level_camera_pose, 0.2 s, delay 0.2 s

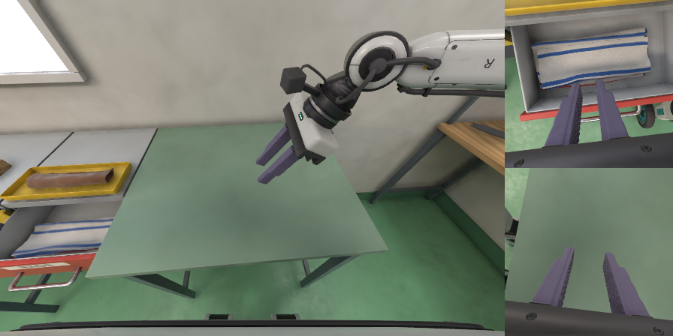R 26 293 259, -50 87 4, -6 -8 99, 41. L -642 401 162, 8 98 19, 99 -10 11, 20. Base. Head 0 48. Camera 1314, 0 74 67, 100 0 0
R506573315450587504494492599041 L339600291508598519599490511020 B500500500 E500500

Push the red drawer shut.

L342601286507598519599491510014
